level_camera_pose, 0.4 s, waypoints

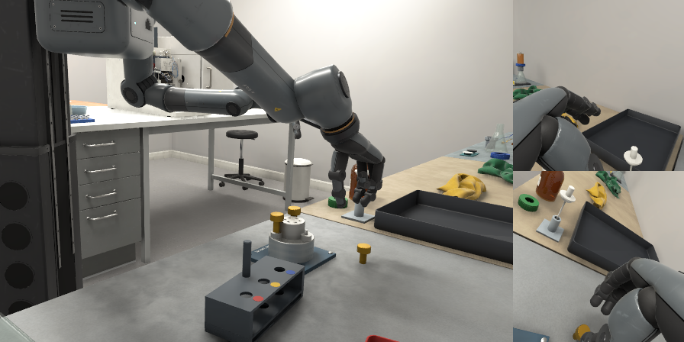R 184 214 779, -1 100 0, 83 1 55, 32, tips 17 23 123, 26 71 124, 6 71 125, -13 40 67. L 163 122 1129, 45 64 -63, -89 32 -31, 96, tips 17 13 122, 29 -106 123, 6 -107 125, -18 -107 121. Base. Camera 337, 1 21 98, 100 -4 0
R546554445499600500583501555032t500500500i500500500m500500500r500500500 L541530532545564437411532469096t500500500i500500500m500500500r500500500 B500500500

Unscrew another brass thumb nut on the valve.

R536554450500600500599500484032
